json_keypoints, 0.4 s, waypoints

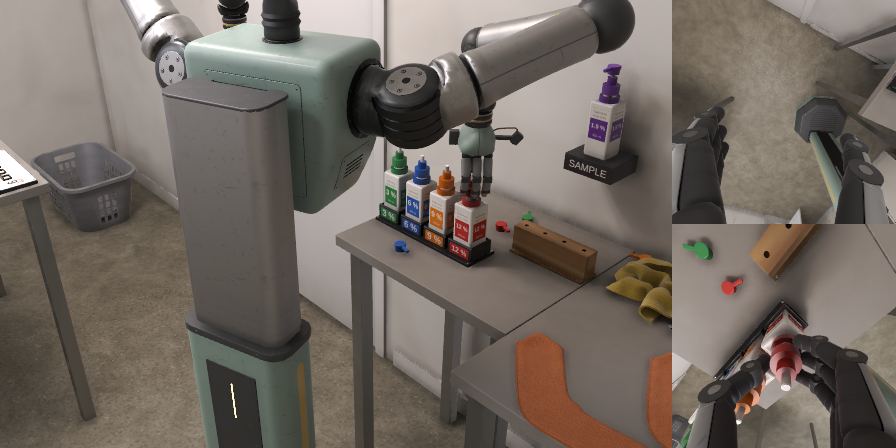R 433 -212 1025, 0 0 -100, -88 -48 0, 31, tips 0 -23 145, 23 19 146, 0 26 147, -23 18 145. L 442 427 1157, 0 0 -100, 0 -100 0, 126, tips 0 76 145, 23 -74 147, 0 -74 147, -23 -74 147. Base. Camera -917 -717 1720, 74 47 -48, 53 -85 -3
{"right": {"points": [432.6, -212.5, 1145.3, 455.0, -199.8, 1025.4, 410.2, -224.2, 1025.3], "thumb": [0.0, -23.2, 144.5], "index": [23.0, 18.9, 145.6], "middle": [0.0, 25.6, 147.2], "ring": [-23.0, 18.2, 145.4]}, "left": {"points": [442.3, 427.4, 1277.4, 442.1, 354.2, 1157.5, 442.1, 500.3, 1157.3], "thumb": [0.0, 75.7, 144.9], "index": [23.0, -74.1, 146.5], "middle": [0.0, -74.1, 146.5], "ring": [-23.0, -74.1, 146.5]}, "base": [0.0, 0.0, 0.000]}

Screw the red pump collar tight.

{"right": {"points": [433.0, -213.2, 1144.6, 449.7, -219.8, 1024.6, 416.6, -206.2, 1024.6], "thumb": [0.0, -18.4, 143.7], "index": [23.0, 18.2, 145.8], "middle": [0.0, 16.1, 145.2], "ring": [-23.0, 17.9, 145.7]}, "left": {"points": [442.1, 427.5, 1277.3, 442.0, 354.4, 1157.3, 442.0, 500.5, 1157.2]}, "base": [0.1, 0.0, 0.000]}
